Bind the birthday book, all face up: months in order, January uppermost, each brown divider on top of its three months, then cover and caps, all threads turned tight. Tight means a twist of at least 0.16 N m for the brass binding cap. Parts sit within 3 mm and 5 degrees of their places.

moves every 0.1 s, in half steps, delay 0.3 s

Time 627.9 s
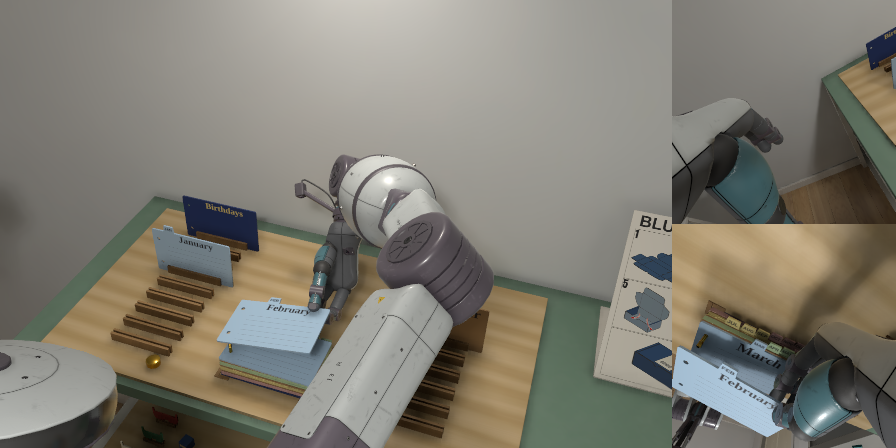C537 R494718475468504405518598498000t521548653i534566654m508567653e534652423 L325688499500600499478499402119t521513652i530370654m506370654e261708410

R500520496
R499516498
R500514500e508518503
R500512500e510520502
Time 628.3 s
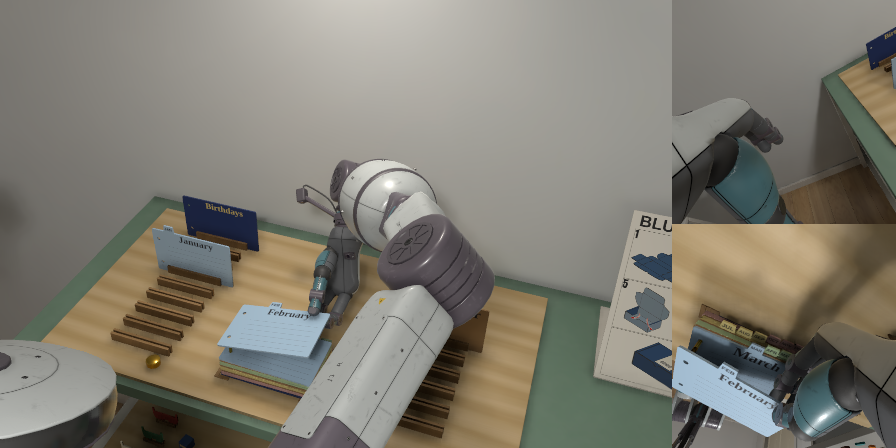C537 R494721475465503406521598495000t521548653i534566654m508567653e534652423 L325688499500600499478499402119t521513652i530370654m506370654e261708410

R500514500e507516501
R500514500e507516501
R500510500499500498500e503512503
hold
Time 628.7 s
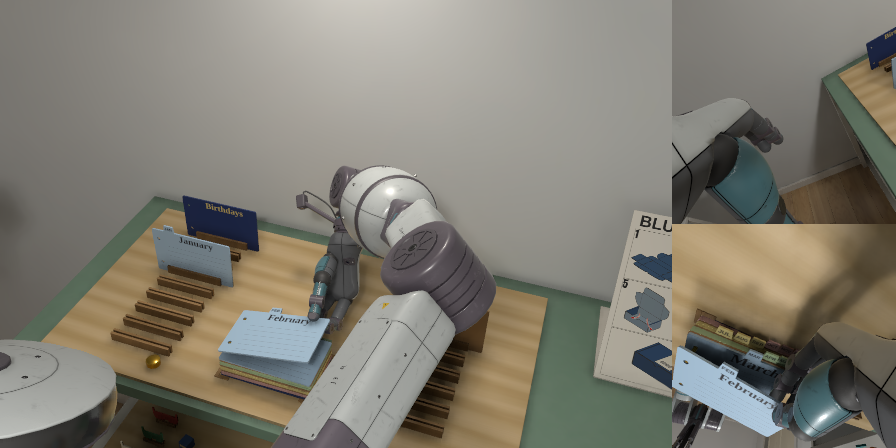C537 R494724475466503406521598495000t521548653i534566654m508567653e535656424 L325688499500600499478499402119t521513652i530370654m506370654e261708410

hold
hold
R500504500
R500506500t500509497i499494498m500497499
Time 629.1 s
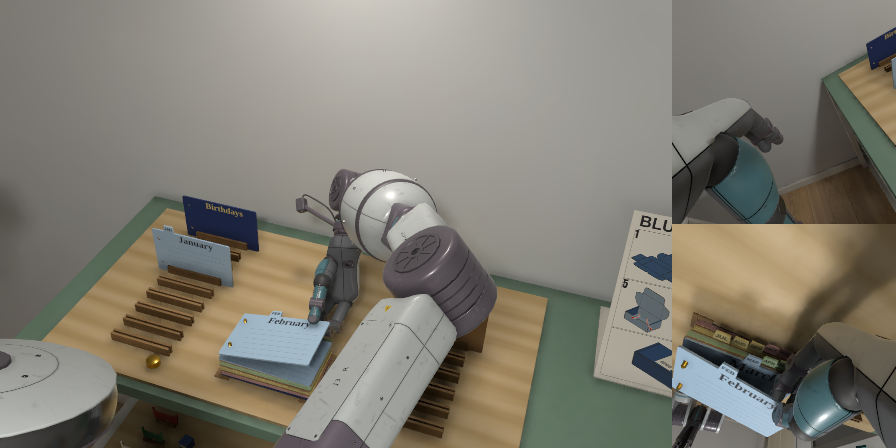C537 R494725475466503406522597495000t521548653i534566654m508567653e536658424 L325688499500600499478499402119t521513652i530370654m506370654e261708410

R500502500t500503499i500498500m500499500
R500494500t500499500i500501500m500501500
R500490500
R499490498503500501500i500501500m500501500
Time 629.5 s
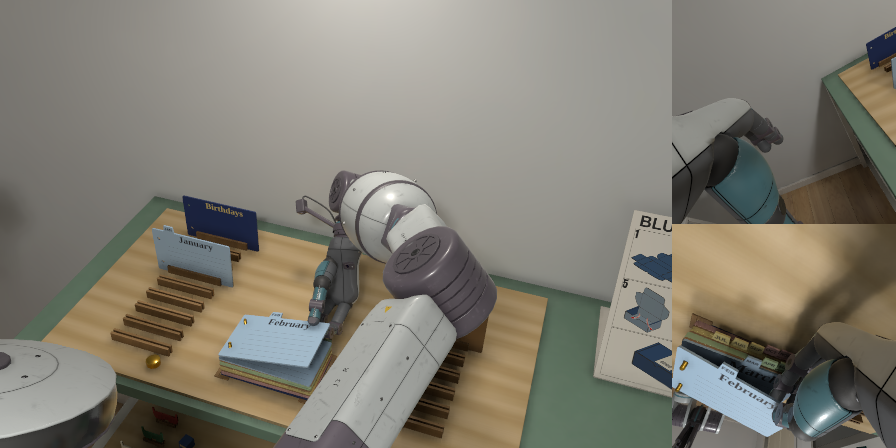C537 R494726475466503406522597495000t521548653i534566654m508567654e536658424 L325688499500600499478499402119t521513652i530370654m506370654e261708410

R498494496513500499500t500499500i500501500m500501500
R500496496525500493500t500497500i500503500m500503500e535486469
R499498494534500492500t500495500i500505500m500504500e554496454
R499498492538500492500t500497500
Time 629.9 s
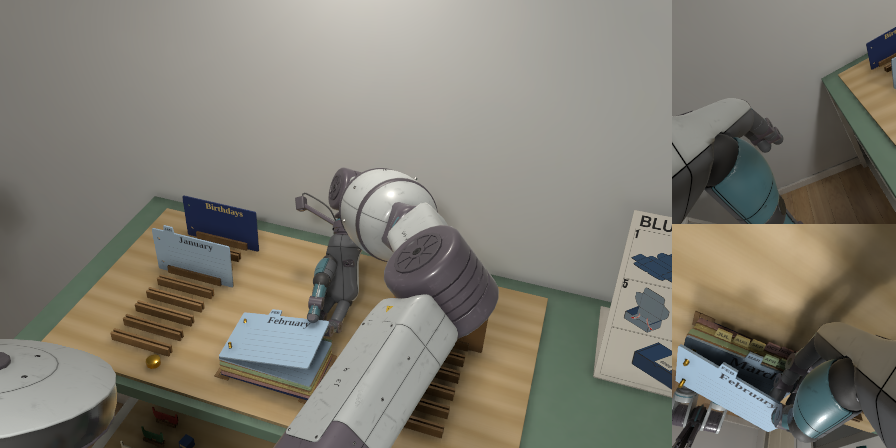C537 R494725474466504406522598497002t521546653i534568655m508569654e536657424 L325688499500600499478499402119t521513652i530370654m506370654e261708410

R499498492538498492500t500499500i500502500
R499500492538498492500e547488448
R498502496539498494500e552504449
R503502501539498494500
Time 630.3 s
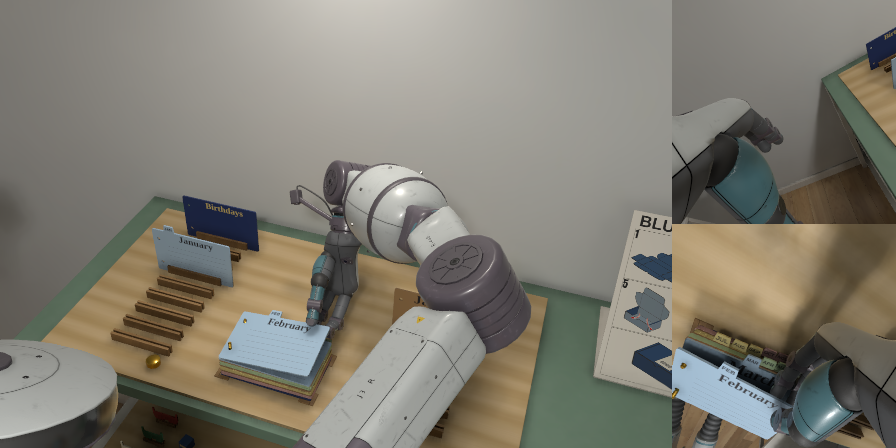C537 R494725473467529410527594520010t521542653i534573655m508573654e545654415 L325688499500600499478499402119t521513652i530370654m506370654e261708410

R507496516539496494500e533498461
R508488532539496494500e527508473
R497464543538496492500e513494481
R485438546537496490500t500499500i500502500m500501500e503486488
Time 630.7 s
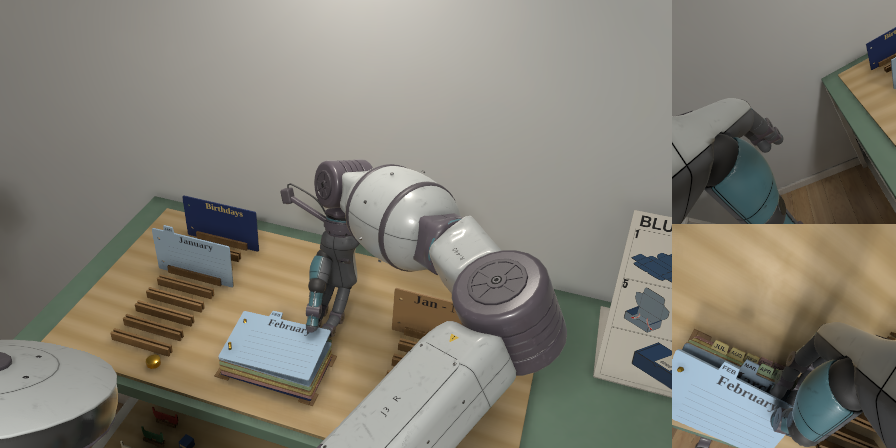C537 R494727474471554421531583546010t521543653i534573655m508573654e554652405 L325688499500600499478499402119t521513652i530370654m506370654e261708410

R476424545536496488500e499484492
R473428543536496488500m500502500e497492499
R461436546536496488500m500501501e491494509
R448452550536496488500e481490517
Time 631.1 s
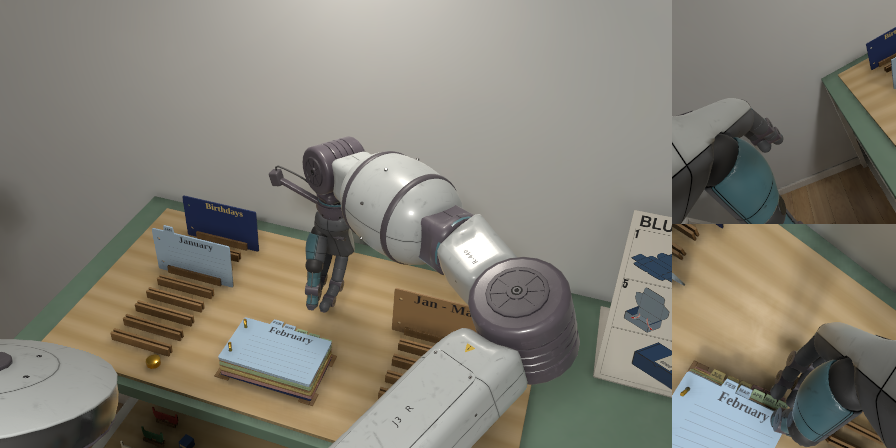C537 R493718484478576438534565568010t521542653i534573655m509573654e557651401 L325688499500600499478499402119t521513652i530370654m506370654e261708410

R430468553536496488500t500499500e473504534
R413480556536496488500
R406490555535498489500
R404490556535498489500
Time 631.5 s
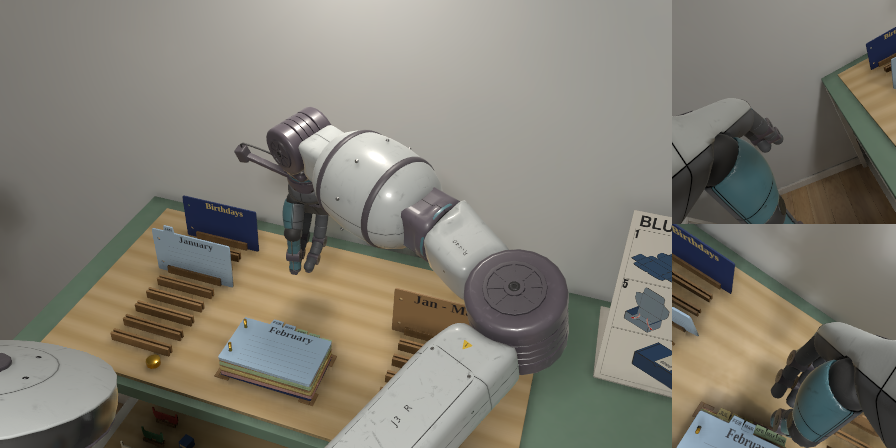C537 R484706495487591461536542583012t521542653i534575655m509575655e555649402 L325688499500600499478499402119t521513652i530370654m506370654e261708410

R404492554535496489500e439476545
R405496553535496489500e436478544
R412508548531496491500e438486543
R420524542525498493500e444496540
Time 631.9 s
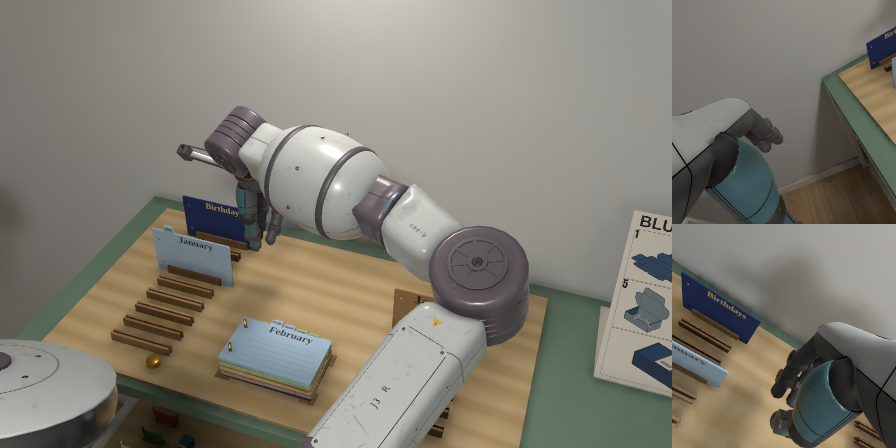C537 R465703508495599484537516592013t521541653i534575655m509575655e546648412 L325688499500600499478499402119t521513652i530370654m506370654e261708411

R440536529519498494500
R461540515512498497500
R483528505
R496512500502500499500
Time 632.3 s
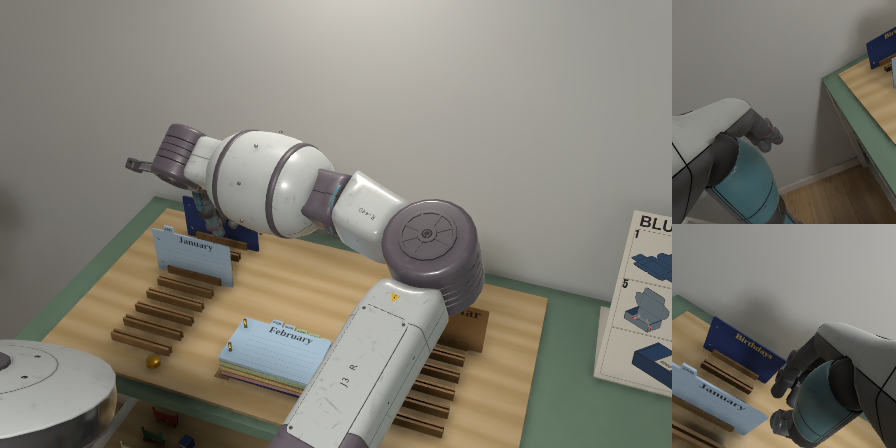C537 R447705518502600504535495594013t521541653i534575655m509575655e533645421 L325688499500600499479499402119t521513652i530370654m506370654e261708410

hold
hold
R501520502
R501540502
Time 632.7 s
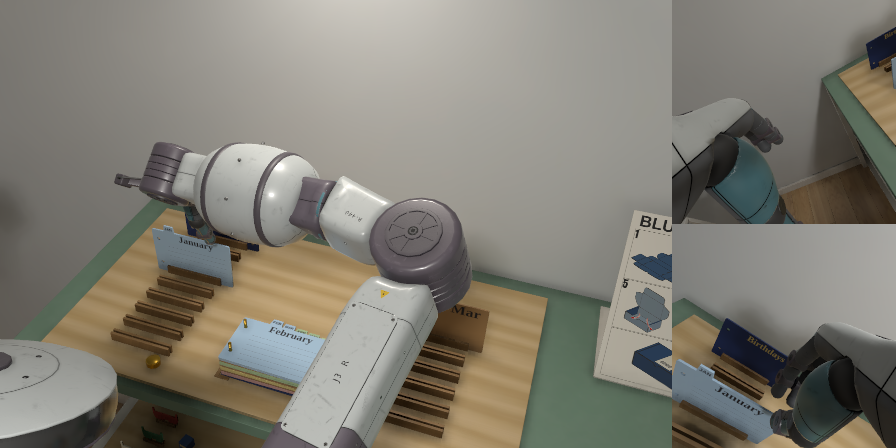C537 R444710519503600508534491594013t521541653i534575655m509575655e529647424 L325688499500600499478499402119t521513652i530370654m506370654e261708410

R501546502e501514506
R501534502e500510504
R500516500
hold
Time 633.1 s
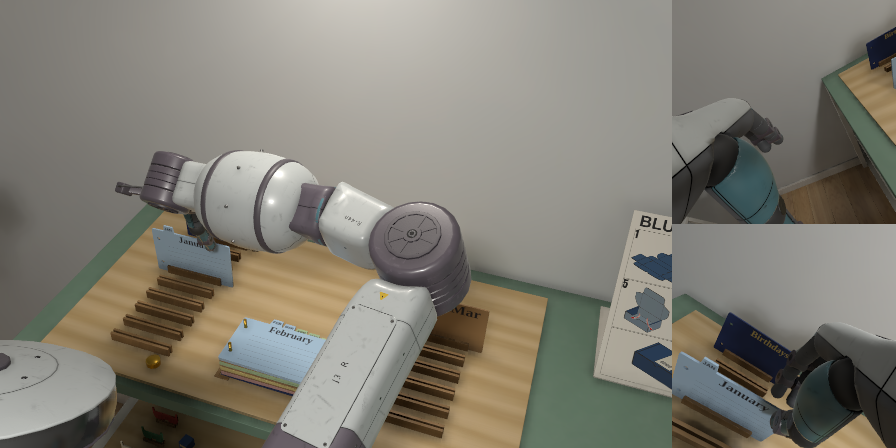C537 R444715519503600508534491594013t521541653i534575655m509575655e529649425 L325688499500600499478499402119t521513652i530370654m506370654e261708410

hold
Rt500501501i500498500m501498500
Rt500504501i500495500m501495500
Rt500505500i500495500m500495500
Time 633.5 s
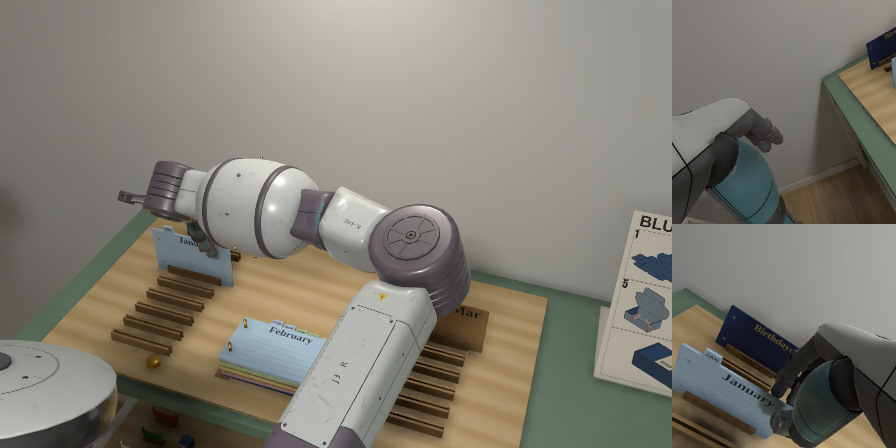C537 R444718520503600508534491594013t521541653i534575655m509575655e529650426 L325688499500600499478499402119t521513652i530370654m506370654e261708410

R500502500t500506500i500494500m500494500
Rt500506500i500494500m500494500
Rt500505500i500495500
Rt501503499i499498499m500498499
Rt501508496i499497498m499497497
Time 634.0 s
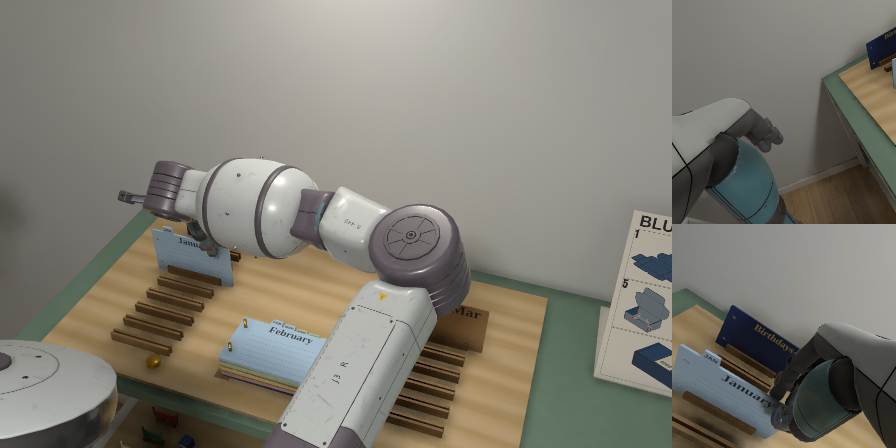C537 R444718520503600508534491594004t521545653i534570655m509569655e529650426 L325688499500600499478499402119t521513652i530370654m506370654e261708410

Rt502514494i498495497m499494496
Rt502515495i498494498
hold
Rt502513496i499494498
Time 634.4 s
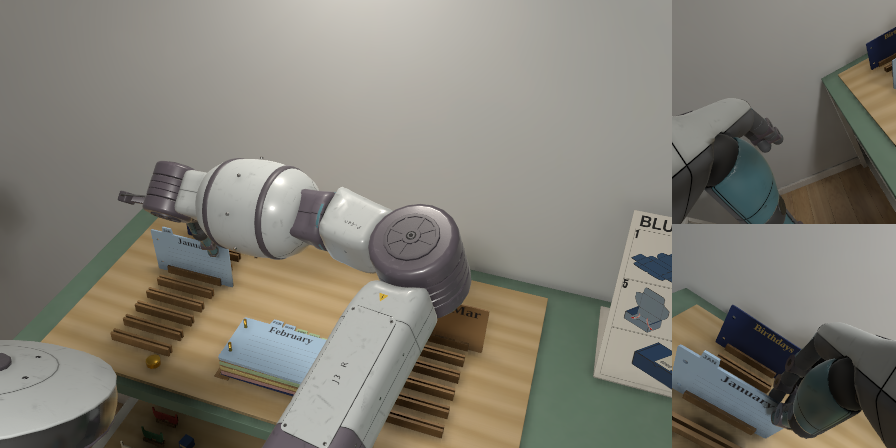C537 R444719520503600508534491594000t521547654i534567655m509567655e530650426 L325688499500600499478499402119t521513652i530370654m506370654e261708410

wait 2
R500496500
R500470500
R504440498
R515414494e509462476
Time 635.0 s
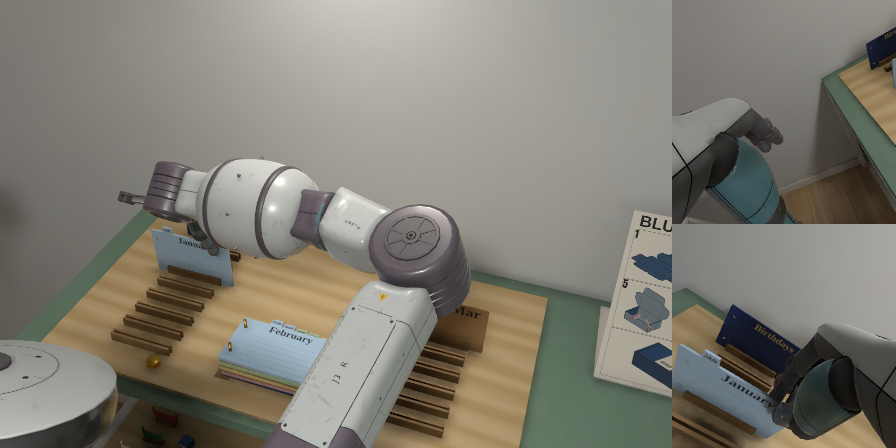C537 R444719520503600508534491594000t521548653i534567655m509567654e530650426 L325688499500600499478499402119t521513652i530370654m506370654e261708410

R529404487
R541394484e533486470
R547402482496502502500
R550430475483502505500
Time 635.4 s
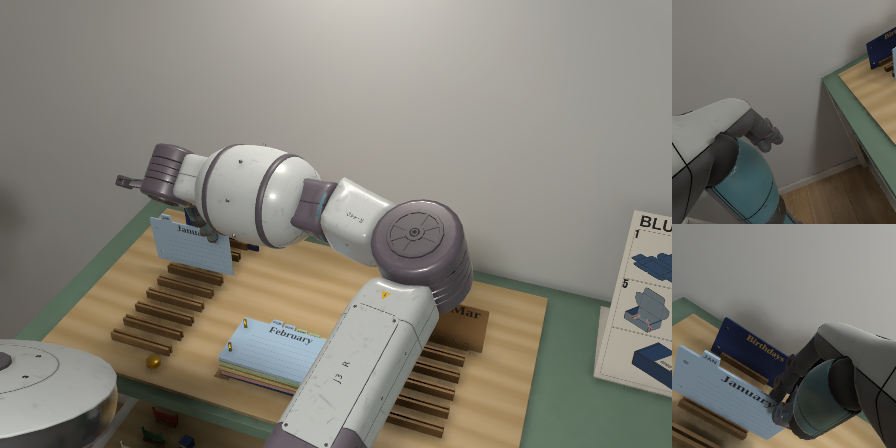C537 R445708519503600508534491594000t521548653i534567655m509567654e530646423 L325688499500600499478499402119t521513652i530370654m506370654e261708410

R549458467471502509500
R547488462465504509500
R542506462461504511500
R543518463458504510500e513510494
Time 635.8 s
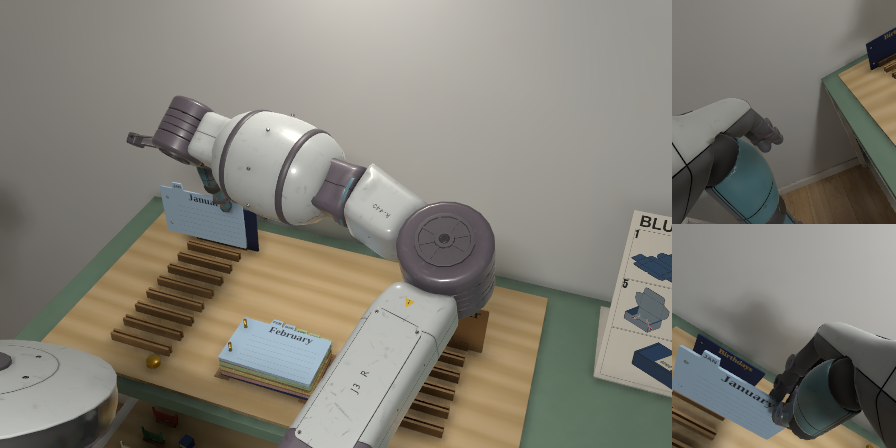C537 R455688515502600504535496594000t521548653i534567655m509567654e537643417 L325688499500600499478499402119t521513652i530370654m506370654e261708410

R541518464458502510500
R540516462460502509500
R540516462461504511500
R540518462461504511500e509508496
